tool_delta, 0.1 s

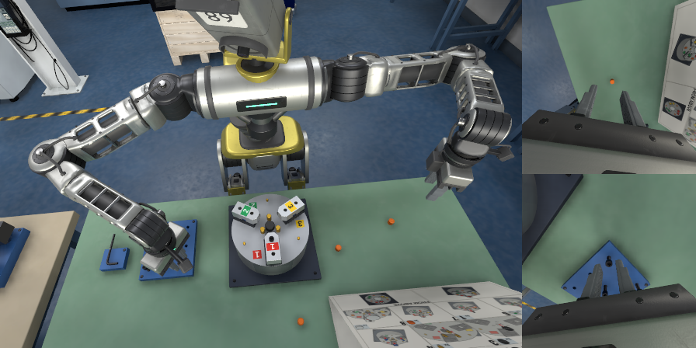R -259 693 223, -1 100 0, -44 0 -90, 25. L 392 576 356, 0 100 0, -28 0 -96, 42. Base. Camera 757, -5 81 58, 100 6 0

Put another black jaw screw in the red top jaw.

R501499510500500500500 L500500500500500500500 B500500500
